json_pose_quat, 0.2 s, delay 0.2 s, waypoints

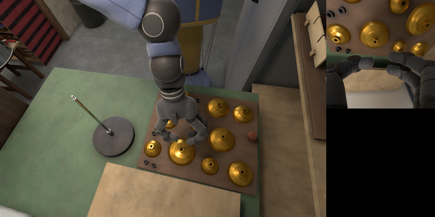R 860 -89 1069, 38 10 -92, 11 98 15, 25, tips 0 -25 158, 15 23 160, -15 23 160. Base. Camera 1039 -103 1624, -47 -7 -88, 5 99 -10
{"arm": {"position": [0.860, -0.089, 1.069], "rotation": [0.189, 0.068, 0.978, 0.062], "gripper": 0.025, "thumb": [0.000, -0.025, 0.158], "index": [0.015, 0.023, 0.160], "middle": [-0.015, 0.023, 0.160]}, "base": [0.000, 0.000, 0.000]}

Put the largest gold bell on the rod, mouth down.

{"arm": {"position": [0.881, -0.099, 1.012], "rotation": [0.223, 0.040, 0.971, 0.073], "thumb": [0.000, -0.025, 0.159], "index": [0.015, 0.023, 0.161], "middle": [-0.015, 0.023, 0.161]}}
